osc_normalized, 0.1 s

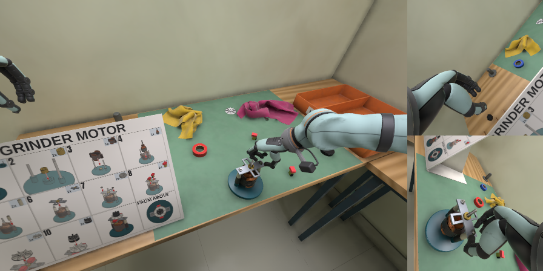R 474 -220 93, -1 -2 -100, 64 77 -2, 10, tips 14 23 90, 14 55 91, 6 37 62. L 484 307 327, 0 0 -100, -99 -12 0, 23, tips 13 -22 104, 20 -57 105, 5 -57 106. Base. Camera 174 -9 507, 72 -8 -69, -10 -100 2

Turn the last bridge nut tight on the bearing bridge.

[0.000, 0.006, 0.001, -0.001, 0.009, 0.236, 0.74, 0.000, 0.000, 0.000, 0.000, 0.000, 0.000, 0.000, 0.000, 0.000, 0.000, 0.000, 0.000, 0.000, 0.000, 0.000, 0.44, 0.000, 0.000, 0.000, 0.000, 0.000, 0.000, 0.000, 0.000, 0.000, 0.000, 0.000, 0.000]
